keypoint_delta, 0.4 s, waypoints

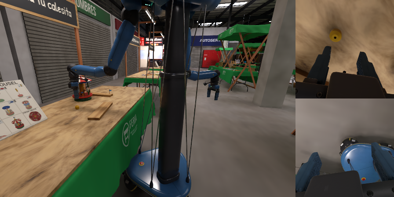R 615 352 1240, 0 100 0, 24 0 -97, 94. L -577 305 1068, 0 100 1, -40 0 91, 50. Base. Camera 1168, 0 28 96, 100 -1 0

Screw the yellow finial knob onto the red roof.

R500500500 L503549476500499499500499499
